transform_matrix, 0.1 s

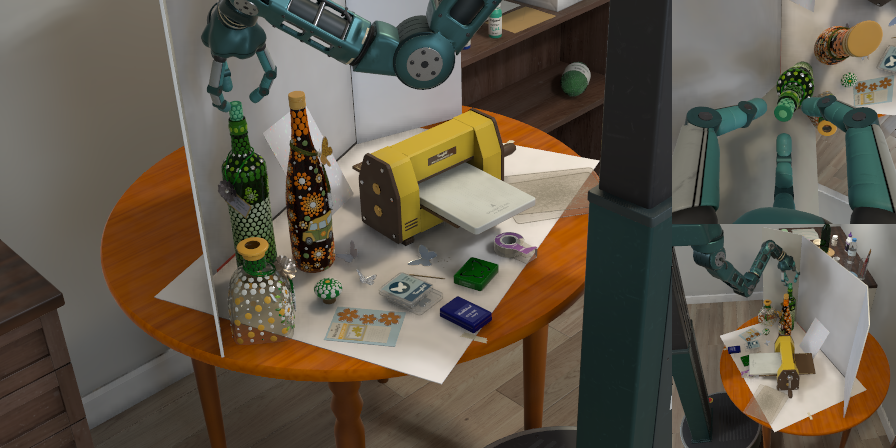R 478 328 362, 22 -3 -97, -96 15 -22, 43, tips 0 -29 152, 26 15 152, -26 15 152. Camera -858 1169 1074, 68 -52 -53, -64 -76 -8
matrix: -0.155 -0.963 0.221 0.478 -0.988 0.152 -0.032 0.328 -0.002 -0.223 -0.975 0.362; gripper: 0.043; thumb: 0.000 -0.029 0.152; index: 0.026 0.015 0.152; middle: -0.026 0.015 0.152

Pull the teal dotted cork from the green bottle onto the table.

matrix: -0.155 -0.963 0.221 0.480 -0.988 0.152 -0.032 0.328 -0.002 -0.223 -0.975 0.354; gripper: 0.023; thumb: 0.000 -0.018 0.152; index: 0.016 0.009 0.152; middle: -0.017 0.009 0.152
